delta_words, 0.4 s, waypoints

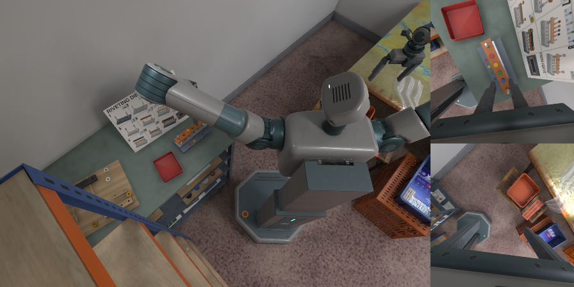R 810 944 776, -1 100 -1, 100 1 -3, 128. L -145 1086 648, -1 100 1, -47 -1 88, 36. Base. Camera 1253, -3 91 42, 100 3 0

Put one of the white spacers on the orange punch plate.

R left 8 up 6 near 7 tipaway 0 L left 6 down 2 near 6 tipaway 0 B441561498
